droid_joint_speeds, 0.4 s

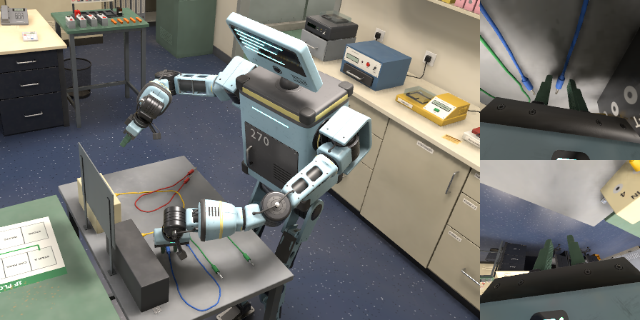R joints 62 70 -48 123 50 -108 101, 416 -449 179, 24 -46 -86, 87 49 -1, 29. L joints 76 2 -65 46 77 -84 -82, 542 -6 22, -19 -33 -92, 87 -49 0, 30. Torso joints 494. Base. Camera 1315 937 1196, -63 -55 -54, -71 70 11

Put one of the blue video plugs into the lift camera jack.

[0.00, 0.00, 0.00, -0.01, 0.00, 0.00, 0.00, 0.74, -0.02, -0.04, -0.01, -0.07, -0.02, 0.04, -0.03, 0.72, 0.000, 0.000, 0.000, 0.000]
